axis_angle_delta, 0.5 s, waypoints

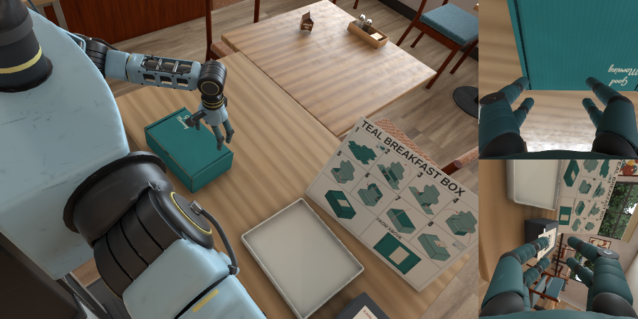R 281 -474 149, 93 0 -36, 36 13 92, 26, tips 18 -21 131, 19 21 131, -19 21 131, -19 -21 131. L 460 129 134, 8 1 -100, -4 100 1, 82, tips 19 48 131, 19 -50 131, -19 -48 131, -19 48 131. Base. Camera 22 -367 899, 46 39 -80, 75 -65 11

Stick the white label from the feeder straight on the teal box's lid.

right position: -0.5 -4.4 0.2; rotation: 0.73 0.40 -0.55 9.6; index: 0.0 0.0 0.0; middle: 0.0 0.0 0.0; ring: 0.0 -0.1 0.0
left position: -4.5 7.6 3.5; rotation: -0.09 0.80 0.60 11.5; gripper: 8.1; thumb: 0.0 -0.1 -0.1; index: 0.0 0.1 0.0; middle: 0.0 0.0 0.0; ring: 0.0 0.0 0.0
base: 0.0 0.0 0.0
